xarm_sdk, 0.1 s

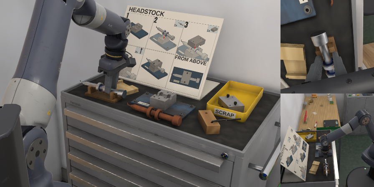R 537 -228 42, 11 11 -99, -78 63 -2, 25. Base. Camera -567 -170 526, 90 -13 -42, -14 -99 2
arm.set_servo_cartesian([536.5, -228.0, 41.8, -178.9, 9.2, -128.6])
arm.set_gripper_position(197)
base.move(0.0, 0.0, 0.0)

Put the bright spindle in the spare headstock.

arm.set_servo_cartesian([536.4, -228.2, 41.9, -178.9, 9.2, -128.6])
arm.set_gripper_position(4)
